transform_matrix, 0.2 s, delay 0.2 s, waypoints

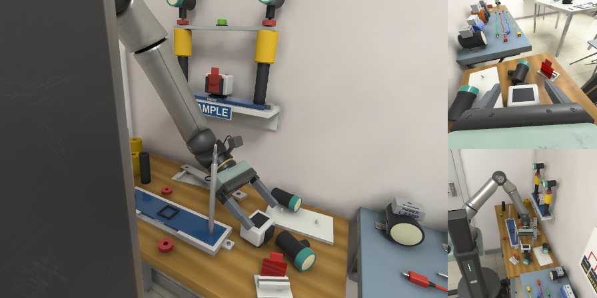R -112 -422 74, -84 18 -50, 21 98 0, 94. Base. Camera -215 -5 394, 41 -83 -38, -88 -47 7
matrix: -0.491 0.213 -0.845 -0.112 0.108 0.977 0.183 -0.422 0.865 -0.001 -0.503 0.074; gripper: 0.094
base: 0.000 0.000 0.000

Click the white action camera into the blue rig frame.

matrix: -0.493 0.214 -0.843 -0.113 0.110 0.977 0.184 -0.422 0.863 -0.002 -0.505 0.062
